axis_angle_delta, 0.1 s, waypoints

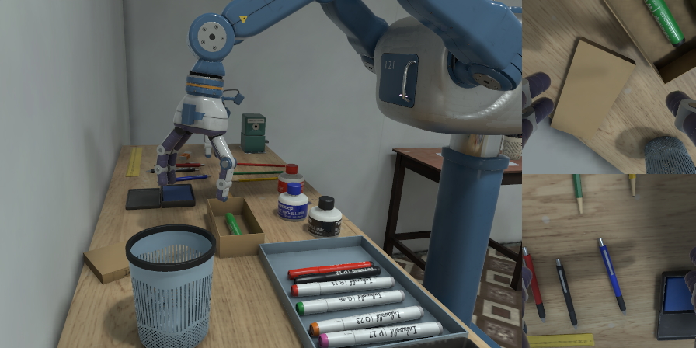R 623 -98 95, 1 -1 -100, 3 100 -1, 126, tips 0 -75 146, 12 74 147, -12 74 147. L 694 253 110, 12 7 -99, -74 67 -5, 95, tips 0 57 145, 12 -56 147, -12 -55 147. Camera 749 893 330, -25 -92 -30, -97 25 4

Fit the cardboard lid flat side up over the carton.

right position: 0.1 0.0 0.0; rotation: 0.60 -0.18 0.78 0.2; index: 0.0 0.0 0.0; middle: 0.0 0.0 0.0
left position: 2.6 0.8 -1.0; rotation: 0.16 -0.14 -0.98 13.6; gripper: 9.6; thumb: 0.0 -0.1 0.0; index: 0.0 0.0 0.0; middle: 0.0 0.0 0.0
